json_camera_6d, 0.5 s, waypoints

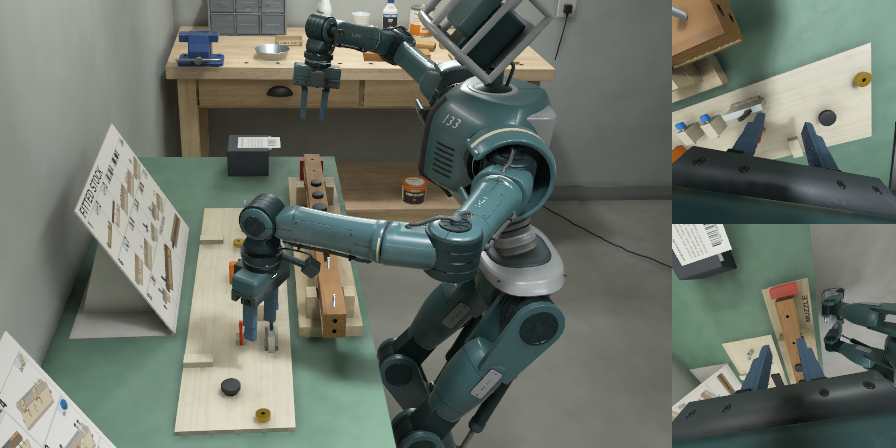R -57 -266 1901, -11 92 37, 99 7 12, 35. L -129 171 1334, -7 87 48, -45 41 -80, 52. Base. Camera 1733, 3 -88 -47
{"right": {"position": [-0.057, -0.266, 1.901], "rotation": [-0.088, -0.380, 0.921, 0.990, 0.067, 0.122], "gripper": 0.035}, "left": {"position": [-0.129, 0.171, 1.334], "rotation": [0.892, 0.269, -0.364, -0.448, 0.406, -0.797], "gripper": 0.052}, "base": [0.000, 0.000, 0.000]}

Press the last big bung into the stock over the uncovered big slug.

{"right": {"position": [-0.057, -0.266, 1.901], "rotation": [-0.086, -0.384, 0.919, 0.990, 0.067, 0.120], "gripper": 0.035}, "left": {"position": [-0.174, 0.245, 1.288], "rotation": [0.983, 0.120, -0.137, -0.178, 0.457, -0.872], "gripper": 0.052}, "base": [0.000, 0.000, 0.000]}
